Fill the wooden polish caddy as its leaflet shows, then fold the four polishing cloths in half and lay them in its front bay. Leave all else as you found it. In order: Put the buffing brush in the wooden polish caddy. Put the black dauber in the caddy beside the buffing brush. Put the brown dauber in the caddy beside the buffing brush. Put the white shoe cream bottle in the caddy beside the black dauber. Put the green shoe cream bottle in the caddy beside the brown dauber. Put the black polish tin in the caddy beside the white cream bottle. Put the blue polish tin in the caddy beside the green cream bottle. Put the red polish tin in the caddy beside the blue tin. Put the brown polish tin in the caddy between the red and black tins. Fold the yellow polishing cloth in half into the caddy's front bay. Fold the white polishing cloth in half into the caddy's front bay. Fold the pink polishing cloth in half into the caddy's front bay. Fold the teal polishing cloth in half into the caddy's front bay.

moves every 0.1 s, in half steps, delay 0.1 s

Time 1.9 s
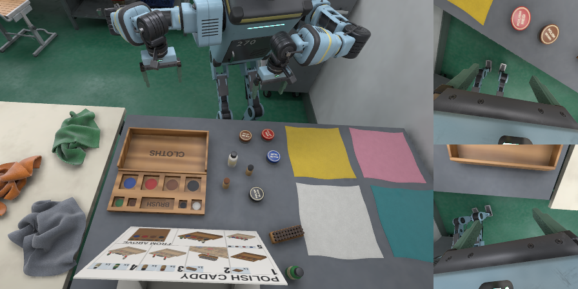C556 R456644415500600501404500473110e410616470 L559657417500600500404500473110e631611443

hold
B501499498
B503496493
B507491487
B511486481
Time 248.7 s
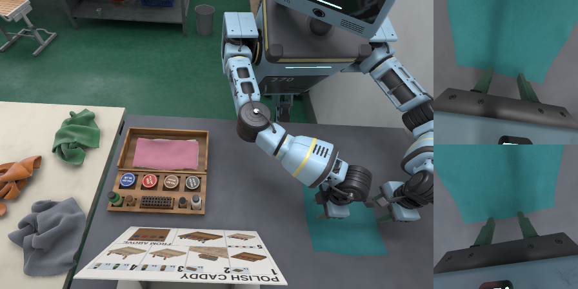C556 R595683307500600500496500400049e533625353 L644683304500600500504500600052e683634370

R501536498 L503536497
R500530500 L501530498
R500520500 L500520500
R500512500 L500512500
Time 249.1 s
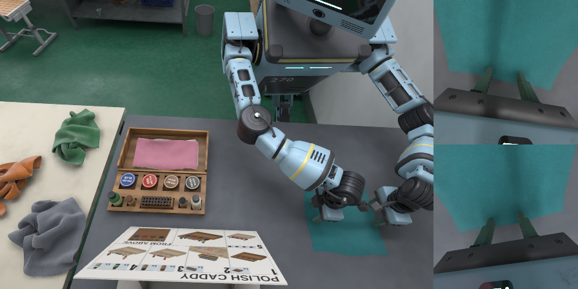C556 R595690307500600500495500400049e534628354 L644689304500600500505500600052e682637371

R500504500
R500502500 L500502500
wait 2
R500502500 L500502500
R500504500 L500504500
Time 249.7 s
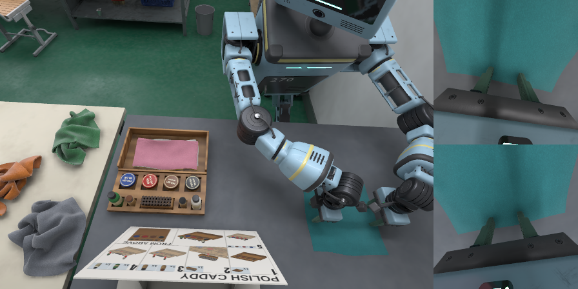C556 R595690307500600500495500400049e534629354 L644690304500600500505500600052e682637371

R500506500 L502506501
R500506500 L500506500
R500508500 L500506500
R500508500 L500506500500500500497
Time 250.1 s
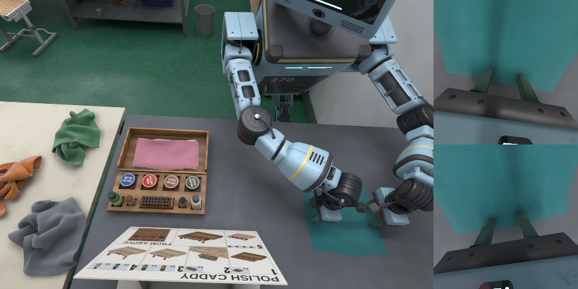C556 R595691307500600500495500400049e534629354 L644691304500600500505500600052e682638371

R500508500 L500508500
hold
hold
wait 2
R500508500500500500494 L501508498500500500494
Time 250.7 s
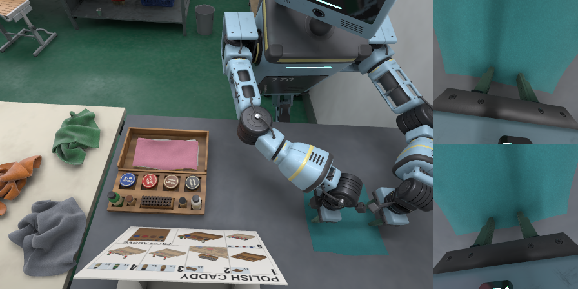C556 R595691307500600500495500400049e534629354 L644691304500600500505500600049e682638371

hold
L501506498
hold
R501508498498500499495 L500508500500500500495
hold
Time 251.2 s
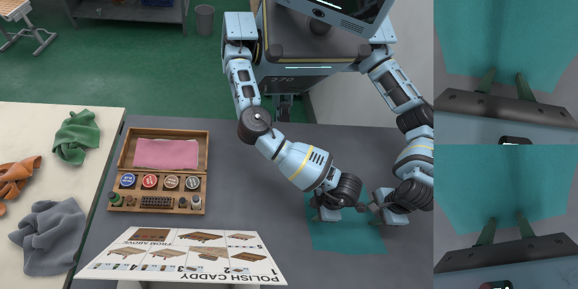C556 R595691307500600500495500400039e534629354 L644691304500600500505500600039e682638371

hold
hold
R499508497500500500494 L501508498500500500494
hold
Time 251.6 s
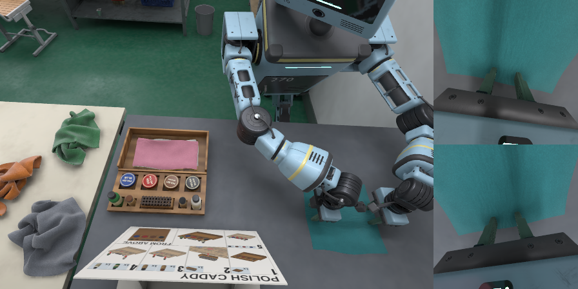C556 R595691307500600500495500400034e534629354 L644691304500600500505500600034e682638371

hold
hold
R499510497498500499495 L501506498500500500495
hold
R499508496 L501508498
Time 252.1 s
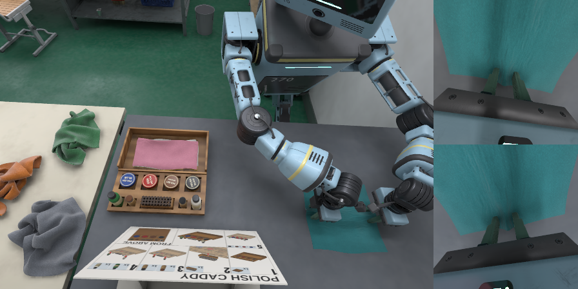C556 R595691307501600500495500400029e534630354 L644691304501600500505500600029e682638371

hold
R499508496499500502494 L501508498500500500494
hold
R499510497
